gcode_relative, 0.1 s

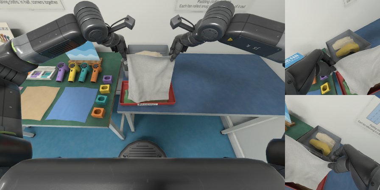R 504 -145 1063, 0 21 -98, 100 0 0, 0, tips 16 36 126, 24 48 125, 7 49 127, -10 43 56, -22 42 51. L 503 85 1064, 0 -21 -98, -100 0 0, 0, tips 15 -44 125, 25 -48 125, 6 -49 125, -10 -43 56, -22 -42 51. Base. Head 0 55. Camera 81 0 1377, 54 0 -84, 0 -100 0

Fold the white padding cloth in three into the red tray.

T1 G91 G1 X4.0 Y0.2 Z0.1
T2 G91 G1 X3.8 Y-0.2 Z0.0
